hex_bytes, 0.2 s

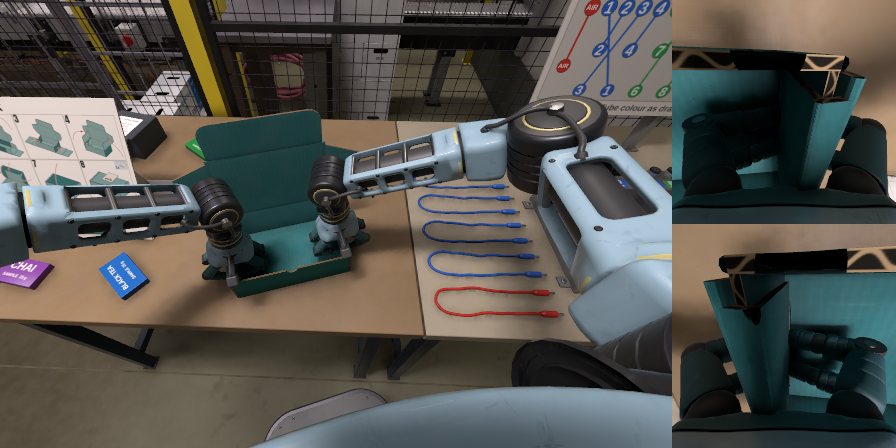R 12 571 348, 11 99 3, -96 11 -24, 5, tips 19 -12 106, 19 9 105, -19 10 104, -19 -11 104. L -213 570 285, -11 99 -2, -95 -11 -28, 3, tips 19 11 106, 19 -8 103, -19 -9 102, -19 10 104. Base. Camera 567, 0 81 59, 100 0 0

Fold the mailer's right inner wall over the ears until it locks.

7EA7FE7637F47D7815FFD8008008008008008008008008008008008007E27F9797800800800FFF800800800800800800800800800800800800800800800
